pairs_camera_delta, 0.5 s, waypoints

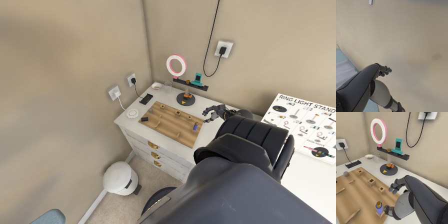R 227 33 682, -52 48 70, 15 -76 63, 38, tips 15 20 124, 23 73 126, 6 73 126, -10 40 66, -21 39 60. L -625 278 123, -35 -13 93, 89 -34 29, 96, tips 15 12 123, 21 -106 124, 4 -106 125, -13 -107 122, -28 -104 102. Base. Head -42 49. Camera 703, 0 -65 -76

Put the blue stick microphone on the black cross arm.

R: position x=-10 y=+25 z=+14 rotation rx=-0.2 ry=-0.1 rz=-0.1 grip=-1 thumb thumb_x=-1 thumb_y=+0 thumb_z=+1 ring ring_x=+0 ring_y=+0 ring_z=-1 little little_x=+0 little_y=+0 little_z=+0 | L: position x=+0 y=+0 z=+0 thumb thumb_x=+0 thumb_y=+0 thumb_z=+0 | base forward=+0 left=+0 turn_left=+0.0
